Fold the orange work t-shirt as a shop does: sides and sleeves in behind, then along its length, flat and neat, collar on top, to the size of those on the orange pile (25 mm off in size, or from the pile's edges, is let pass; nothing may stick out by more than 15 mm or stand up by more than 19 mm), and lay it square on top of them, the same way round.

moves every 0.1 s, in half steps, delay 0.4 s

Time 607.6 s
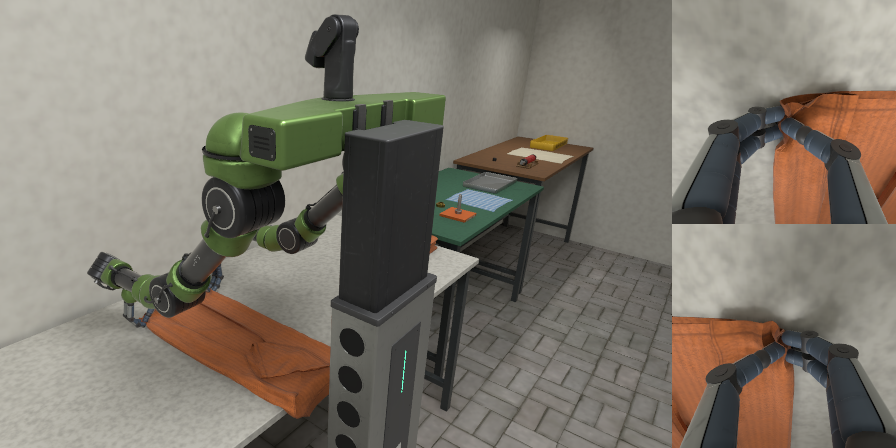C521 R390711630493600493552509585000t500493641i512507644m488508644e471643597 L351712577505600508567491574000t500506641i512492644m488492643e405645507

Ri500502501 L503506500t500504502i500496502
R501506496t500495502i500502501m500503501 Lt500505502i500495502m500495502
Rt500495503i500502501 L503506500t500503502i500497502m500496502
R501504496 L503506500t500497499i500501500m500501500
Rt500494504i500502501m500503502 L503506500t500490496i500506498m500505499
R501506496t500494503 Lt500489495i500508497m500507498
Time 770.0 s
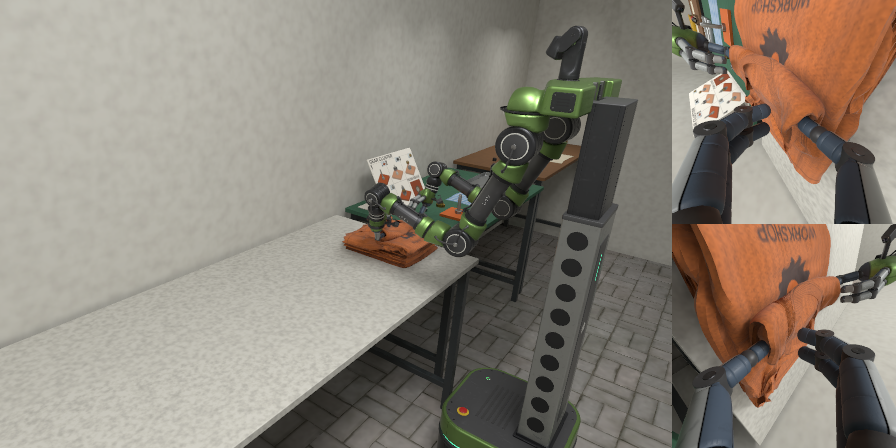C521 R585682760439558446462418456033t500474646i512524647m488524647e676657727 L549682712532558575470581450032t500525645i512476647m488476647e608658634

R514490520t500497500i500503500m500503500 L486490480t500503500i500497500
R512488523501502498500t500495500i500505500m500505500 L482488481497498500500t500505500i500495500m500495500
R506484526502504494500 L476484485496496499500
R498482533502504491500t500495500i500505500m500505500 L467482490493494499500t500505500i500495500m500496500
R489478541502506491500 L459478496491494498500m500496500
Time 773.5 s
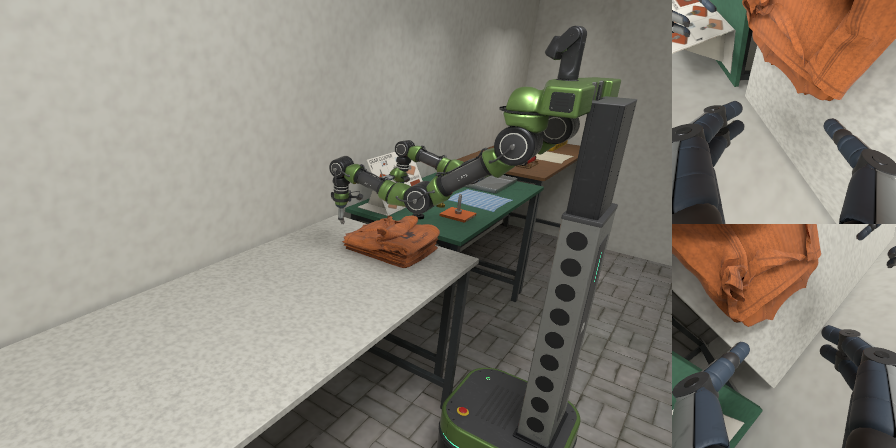C521 R555670791440573468436432465079t500452646i512549647m488548647e646628749 L509669731514572568485569429090t500554646i512447647m488448647e575629657

R517510486504508498500t500503500
R517512486504508498500t500510499i500494500m500494500
R516510487505508497500t500501500i500499500m500499500
R516512487505506497500t500509499i500491499m500491499
R515512486505506497500t500499500i500497500m500497500
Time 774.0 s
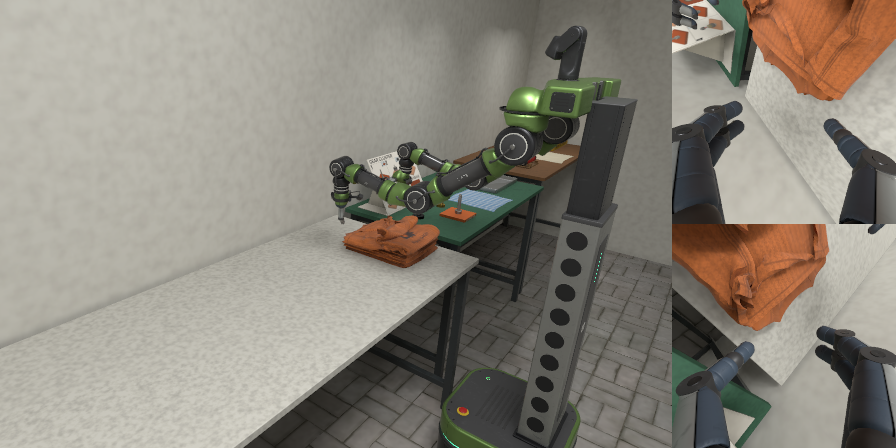C521 R558672789440575473432434466067t500458646i512543647m488542647e648632746 L509669731514572568485569429090t500554646i512447647m488448647e575629657

R515512486504506495500t500507499i500495499m500495499
R515512486503508497500t500514497i500489498m500490498
R516512487503508497500t500502500i500495500m500495500
R516514487504508498500t500500501i500499501m500499501
R516514487505508497500i500499501m500499501
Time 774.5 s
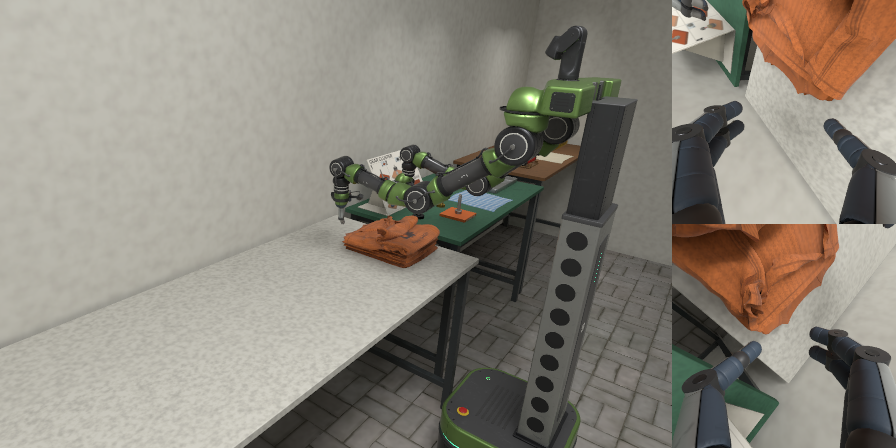C521 R561675786440578479429437468053t500466645i512536646m488535646e651637742 L509669731514572568485569429090t500554646i512447647m488448647e575629657

R516514487504506495500t500503500
R515516486504506495500t500502500i500497500m500497500
R515514486504504495500t500504499i500497499m500497499
R513516485504504495500t500512497i500490498m500490498
R513516485504506493500t500503500i500496500m500496500
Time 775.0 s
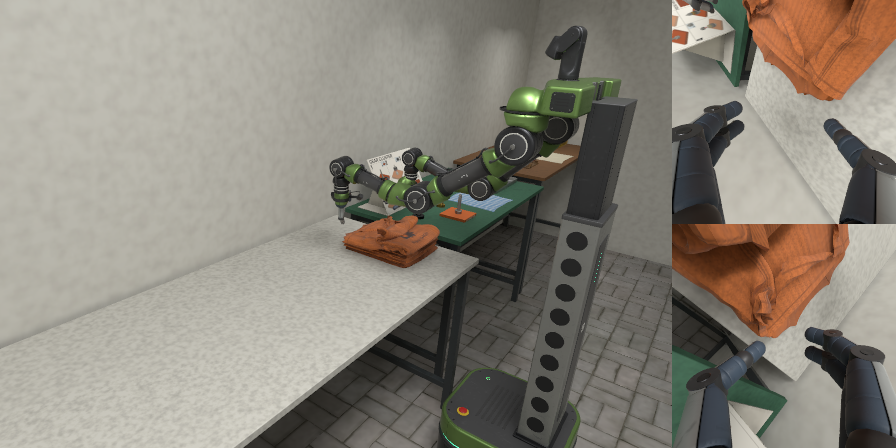C521 R564678784441579485426440470042t500471645i512530646m488530646e654641738 L509669731514572568485569429090t500554646i512447647m488448647e575629657

R513516485504506493500t500502502i500497501m500497501
R513516485502506494500t500499502i500498501m500498501
R513518485504504495500t500505499i500496499m500496499
R512520484504504495500t500517493i500487496m500487496
R512520484505504494500t500504500i500496500m500496500
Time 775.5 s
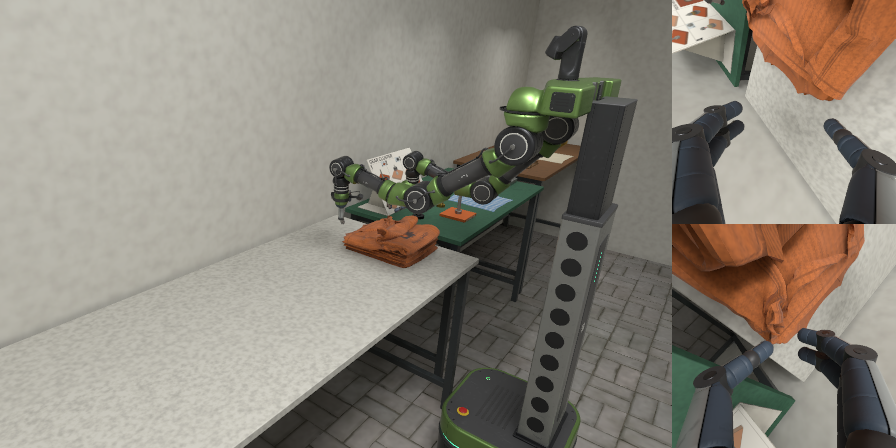C521 R567682781444582489423444471027t500479644i512523646m488523646e655644735 L509669731514572568485569429090t500554646i512447647m488448647e575629657

R512520484504506493500i500499502m500499502
R512520484t500497503i500500502m500500502
R510520482502504494500t500500502i500497501m500497501
R510520482502504494500t500502499i500497499m500498499
Rt500511496i500491497m500491497
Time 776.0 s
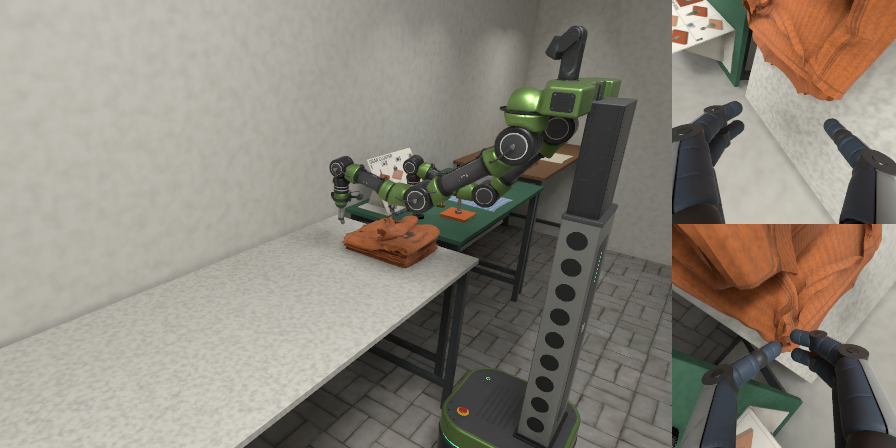C521 R569686778447585494419448473011t500487643i512516645m488515645e657646732 L509669731514572568485569429090t500554646i512447647m488448647e575629657

Rt500503499i500497499m500497499
R504502498t500508497i500494498m500493498
Rt500495503i500504502m500504502
Rt500494503i500503502m500503502
hold
